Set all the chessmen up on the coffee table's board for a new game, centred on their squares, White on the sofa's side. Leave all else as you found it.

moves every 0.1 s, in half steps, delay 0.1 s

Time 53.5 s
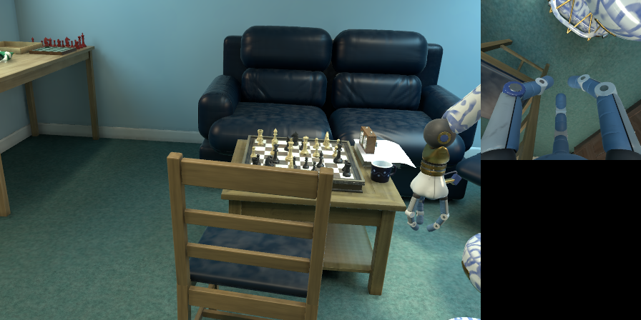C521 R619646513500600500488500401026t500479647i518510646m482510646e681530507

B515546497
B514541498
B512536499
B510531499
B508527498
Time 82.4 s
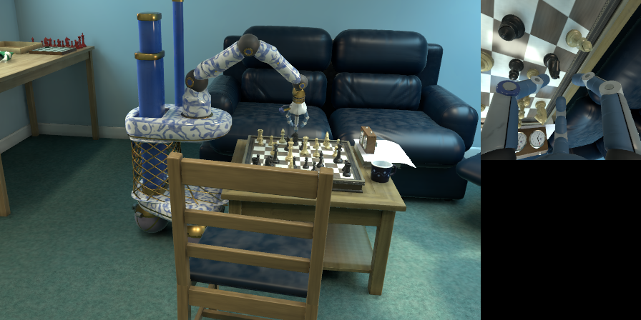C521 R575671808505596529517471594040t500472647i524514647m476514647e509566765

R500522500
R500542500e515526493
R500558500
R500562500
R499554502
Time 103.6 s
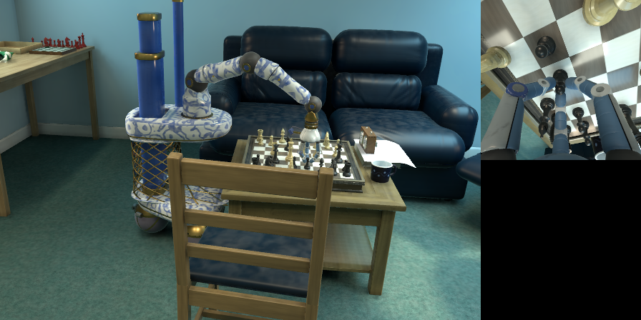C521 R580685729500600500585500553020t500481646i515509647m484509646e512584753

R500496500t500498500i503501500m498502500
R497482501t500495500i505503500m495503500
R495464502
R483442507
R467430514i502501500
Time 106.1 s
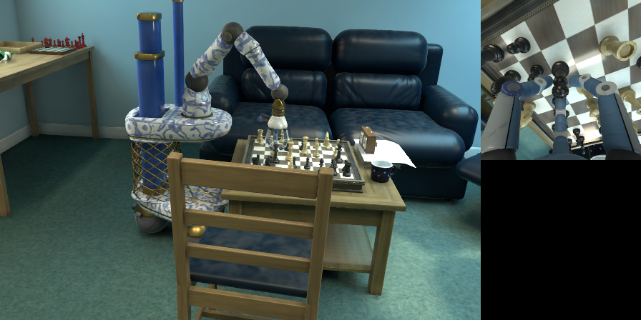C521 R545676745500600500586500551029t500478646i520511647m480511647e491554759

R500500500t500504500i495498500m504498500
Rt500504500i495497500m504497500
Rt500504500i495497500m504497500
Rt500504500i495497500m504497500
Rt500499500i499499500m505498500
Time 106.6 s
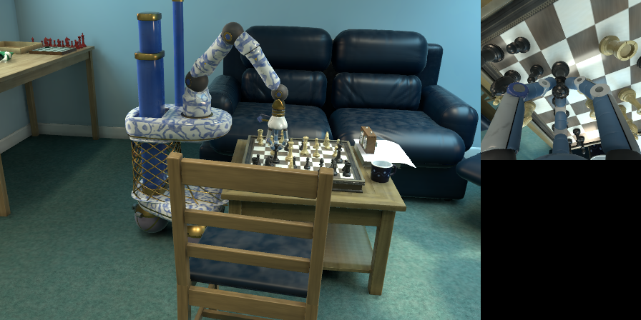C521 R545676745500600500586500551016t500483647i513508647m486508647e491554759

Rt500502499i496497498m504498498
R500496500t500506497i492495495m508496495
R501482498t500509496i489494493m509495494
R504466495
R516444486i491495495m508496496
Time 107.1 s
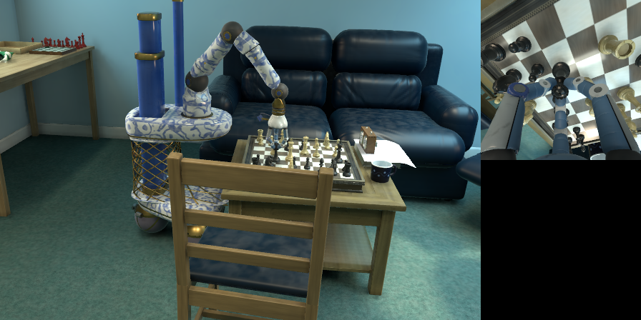C521 R545674745500600500586500551013t500484646i512507646m488507646e491553759

R531432473
R550438456
R562456446
R571476439
R574488436
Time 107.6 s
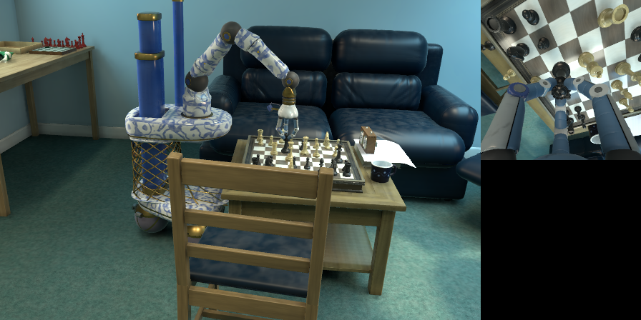C521 R556659735500600501586500551013t500484646i512507646m488507646e490553758

R575502434498500499500
R574514436
R566534441
R556550450
R535554468i491494495m507495496
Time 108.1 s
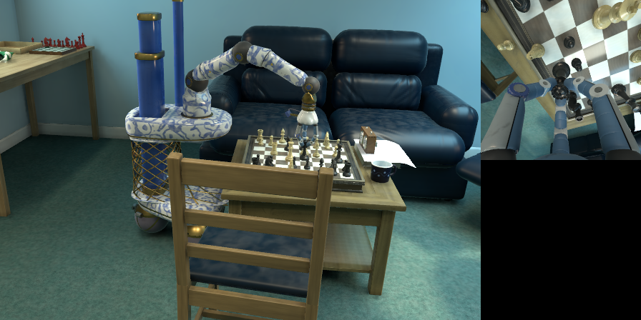C521 R575663718499600501586500551013t500484646i512507646m488507646e503572751

R518548485
R506528496
hold
hold
hold
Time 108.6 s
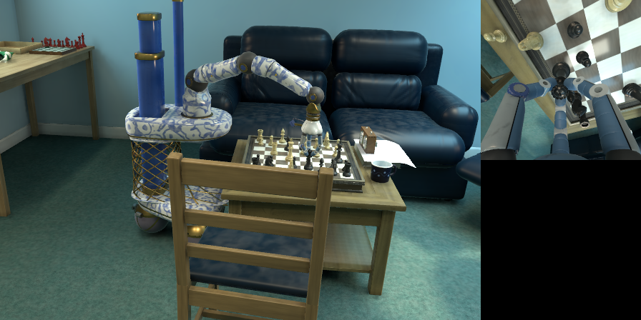C521 R578671715500600500586500551013t500484646i512507646m487506646e509583749

R498510499
R496520499
R496522499
R496518499t500506498i494495497m506496497
R498514499t500502499i498498499m502499499
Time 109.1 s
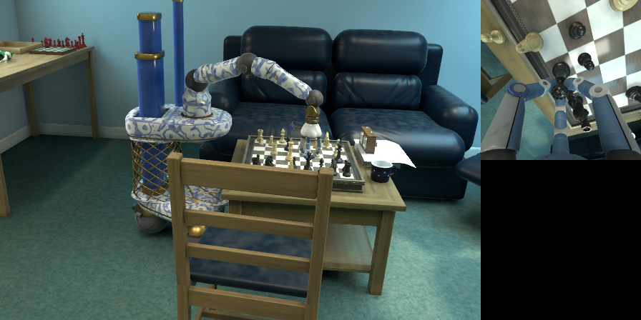C521 R578675715500600500586500551013t500484646i512507646m487506646e509584748

R500508500t500499500i501500500m499500500
Rt500499500i501501500m499501500
R500502500t500498500i501501500m498501500
Rt500498500i502501500m498501500
Rt500494500i506504500m495503500
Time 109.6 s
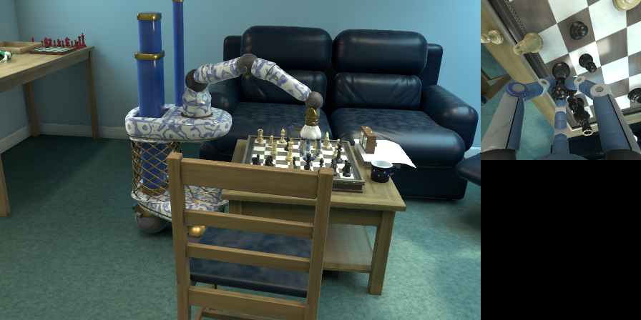C521 R578677715500600500586500551017t500482646i514508647m486508646e509585748

Rt500492500i509505500m492505500
hold
hold
R500486500
R498468499500502500500
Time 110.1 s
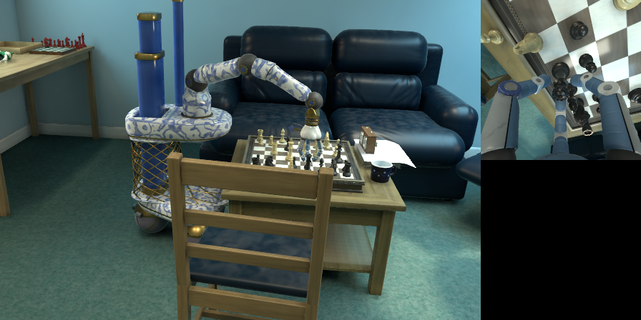C521 R578676715500600500586500551035t500474646i522513647m478512646e509585748

R491450497500514500500t500498500i502501500m498501500
R481436493500530500500
R469446491500544500500m499501500
R459472489500556500500
R457498489502562501500e475472497
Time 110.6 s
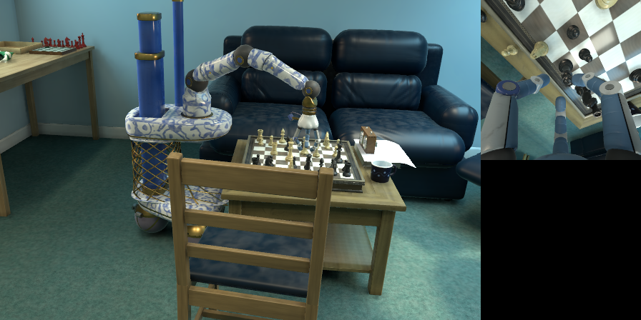C521 R573664713501600500596499528040t500472646i524514647m476513646e505576749

R457512489502564501500e480480497
R455520488501564503500e484482498
R457520491499562502500
R463524491500552500500
R475528493500536500500
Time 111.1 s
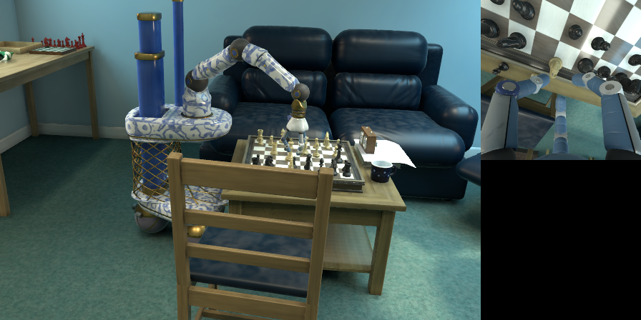C521 R561668710500600500596500471040t500472646i524514647m476514646e500569749

R487524495500520500500
hold
R500502500
hold
hold
R500512500
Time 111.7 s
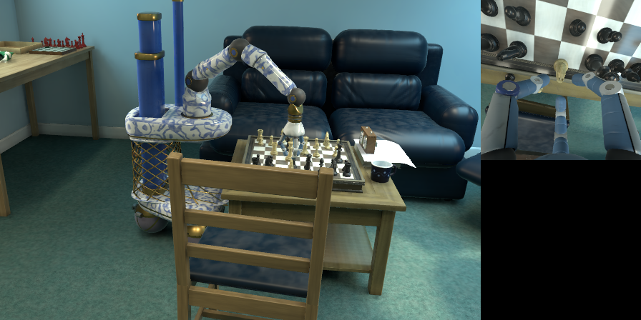C521 R559672710500600500591500459040t500472646i524514647m476514646e500569749

R500532500
R500550500
R500558500
R500554500
R500544500i499500500
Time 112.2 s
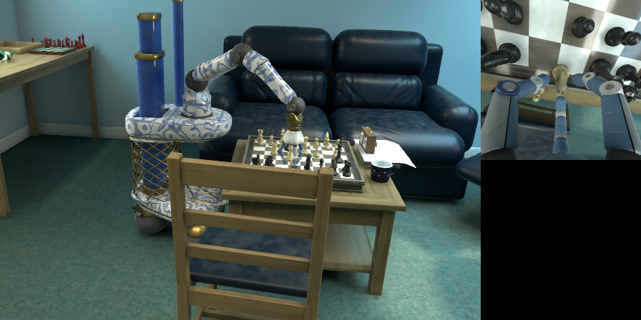C521 R559683710500600500591500459040t500472646i524514647m476514646e502574747

R500530500t500505500i495497500m504498500
R500516500
R499508502t500505500i495497500
Rt500505500i495497500m504498500
R500500500t500505500i495497500m504498500
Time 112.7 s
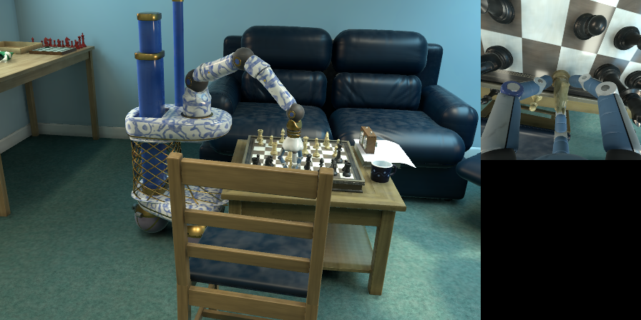C521 R559689710500600500591500459029t500477646i519511647m480512646e504578746

Rt500505500i495497500m504498500
Rt500499500i499500499m504498500
Rt500499500m504498500
Rt500503499i496497498m502499499
Rt500507498i491495497m505497497
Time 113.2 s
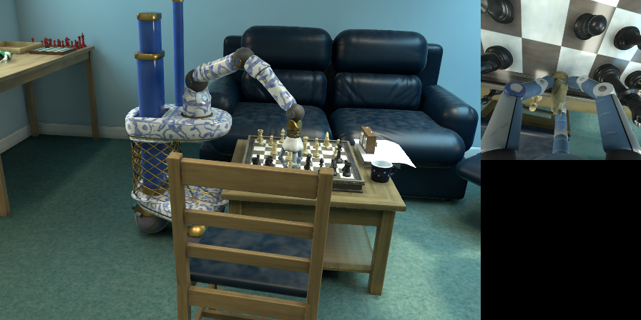C521 R559689710500600500591500459023t500479647i517510647m484509647e504578746

Rt500507498i491494497m505497497
R500488500m506497497
R499468502500498500500
R498442512500490500500t500506497
R497422526500480500500
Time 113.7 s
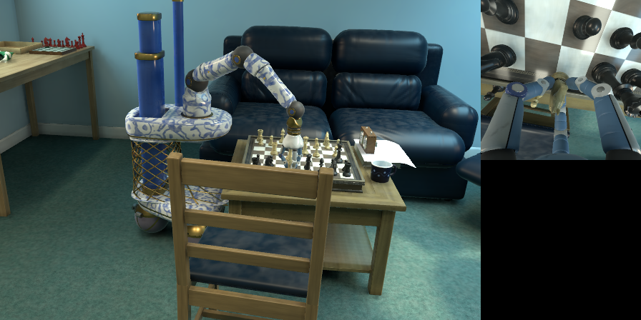C521 R559684710500600500592500461019t500481647i514509647m485509646e503576747

R495418543500468500500t500507497
R492426557501456503500i492494496m507496497
R490442569501448503500t500508497i491493495m508496496
R491458578500442500500
R492472582500438500500
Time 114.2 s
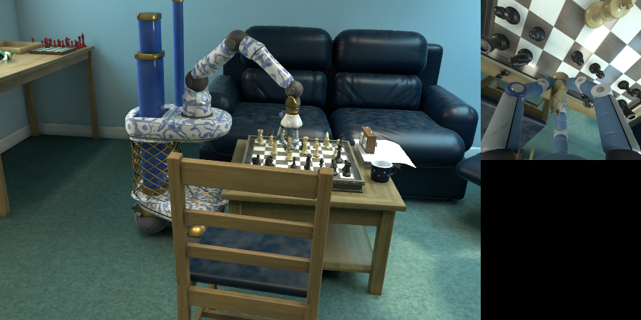C521 R557666724500600500600500496019t500481647i514509646m485509646e496561754

R490480586502436501500
R488488585502436501500
R489492583502436501500
R488496585502436501500
R488502585502436501500e489488513
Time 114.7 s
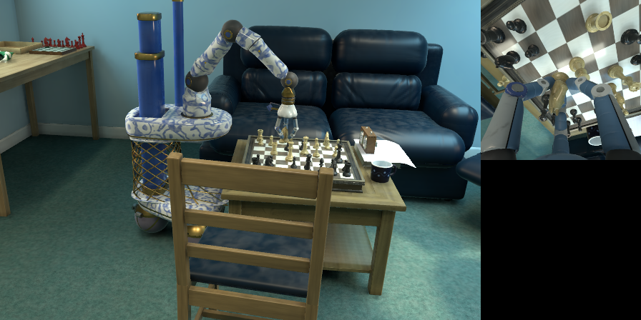C521 R554662746500600500585500553019t500481647i513509646m485509646e491551762

R488504585502436501500e493490512
R491508584500436500500e499492515
R491508584500436500500
R489510583502436501500
R488510585502436501500t500509496i492492495m507496497
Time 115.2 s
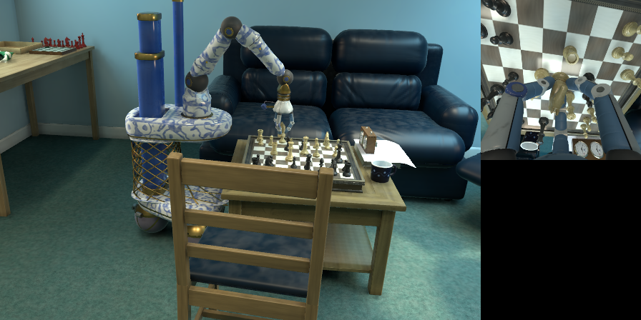C521 R552664769500600500541500591019t500481647i513509646m485509646e490548766

R488510585500436500500
R488510585500436500500
R488510585502436501500
R489512583502436501500
R489512583500436500500
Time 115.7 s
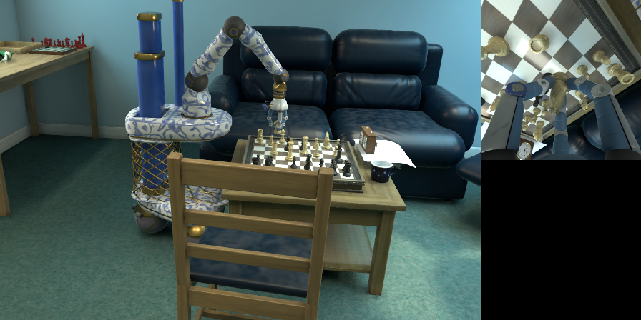C521 R549667792500600500483500598019t500481647i513509646m485509646e493548771

R489516583500438500500
R489522583502438501500
R489536577502442501500
R492548569500446500500
R494556553500460500500
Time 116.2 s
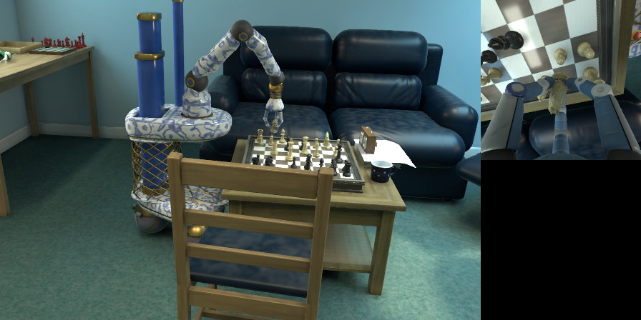C521 R546674813500600500433500574019t500481647i513509646m485509646e501552776

R495554530503478499500
R498538512503492499500
R499516504
hold
R500498500500500500500
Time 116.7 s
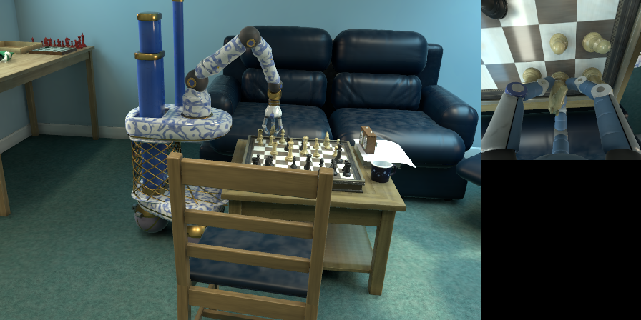C521 R545684819500600500422500563019t500481647i513509646m485509646e510559780

hold
hold
R499506497496496499500
R497516497491488497500e510506514
R496522499491486497500e514510520
R498520499492490497500t499508496i493492495m506496497e513510517
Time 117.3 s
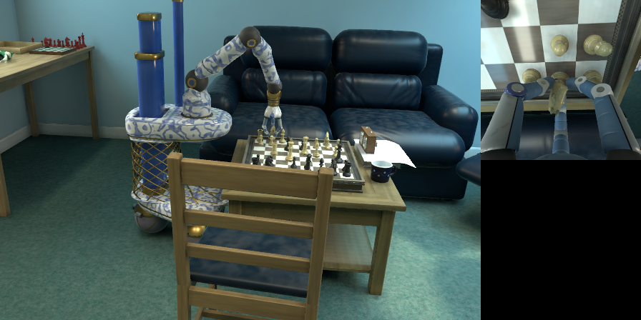C521 R545685819501600497420502560019t500481647i513509646m485509646e511560781

R497516501t500504498i496496498m503498499e510508512
R498510499498498499500t500499500i500500501m500501500e506506506
R500506500i501501500m499501500e503502503
Rt500499500i501501500m499501500e501502503
Rt500498500i502501499m498501500
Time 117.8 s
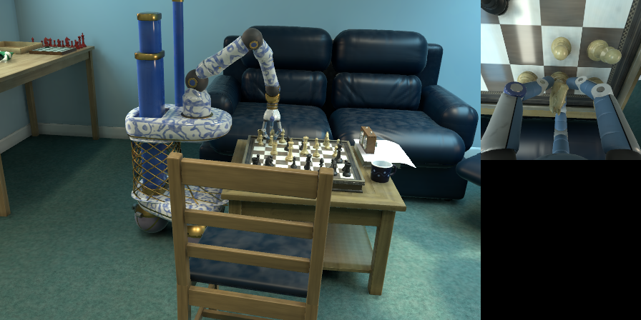C521 R545689819502600494417505556021t500480647i515510647m484509646e513562784

Rt500497500i503501500m497502500
Rt500492500i508504500m493504500
Rt500494500i508503500
hold
R500494500m497501501
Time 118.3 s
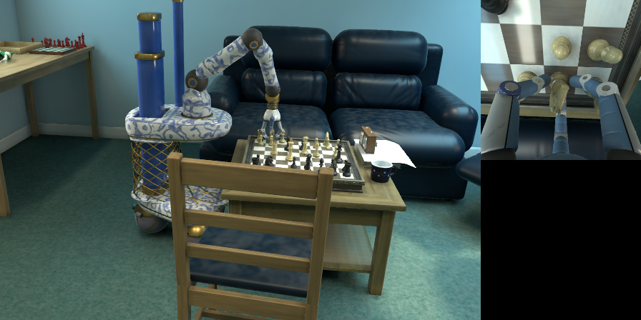C521 R545689819502600494417505556035t500473647i521513647m479513646e513562784

R500480500
R498460499m499500500
R498434499
R491420501502508501500
R473430505504524501500
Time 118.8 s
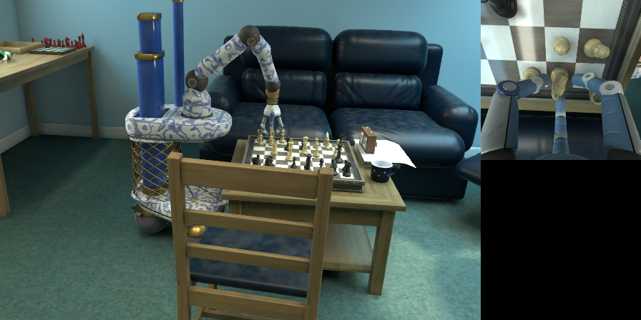C521 R545681819502600494417506556039t500472647i524514646m476513646e508557783

R455454507506538502500
R443484511508548503500
R443510511508548503500
R458526510506536502500
R475528504504522501500
